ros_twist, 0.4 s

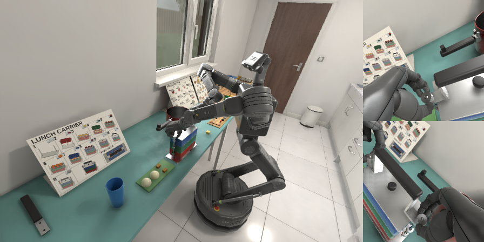R 368 63 192, 4 17 -98, 100 -5 3, 17, tips 14 31 124, 23 62 124, 6 63 124, -10 40 61, -21 40 55. L 468 261 190, -1 -16 -99, -96 29 -3, 18, tips 18 -30 124, 24 -63 125, 4 -64 125, -10 -40 60, -21 -40 55. Base. Camera 364 1037 764, 8 -85 -51, -99 -14 9

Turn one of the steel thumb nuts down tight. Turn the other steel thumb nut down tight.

right_twist: {linear: {x: 0.002, y: 0.002, z: 0.000}, angular: {x: 0.00, y: -0.01, z: -1.05}}
right_gripper: {position: 0.002}
right_thumb: {thumb_x: -0.002, thumb_y: -0.015, thumb_z: 0.006}
right_index: {index_x: 0.000, index_y: 0.008, index_z: 0.003}
right_middle: {middle_x: 0.001, middle_y: 0.006, middle_z: 0.002}
right_ring: {ring_x: 0.000, ring_y: 0.002, ring_z: -0.006}
right_little: {little_x: -0.001, little_y: 0.003, little_z: -0.006}
left_twist: {linear: {x: 0.001, y: 0.002, z: 0.000}, angular: {x: 0.01, y: 0.01, z: -1.06}}
left_gripper: {position: 0.000}
left_thumb: {thumb_x: -0.005, thumb_y: -0.001, thumb_z: 0.000}
left_index: {index_x: -0.001, index_y: 0.003, index_z: -0.001}
left_middle: {middle_x: 0.000, middle_y: 0.000, middle_z: 0.000}
left_ring: {ring_x: 0.000, ring_y: -0.001, ring_z: -0.004}
left_little: {little_x: -0.001, little_y: -0.003, little_z: -0.005}
cmd_vel: {linear: {x: 0.000, y: 0.000}, angular: {z: 0.000}}
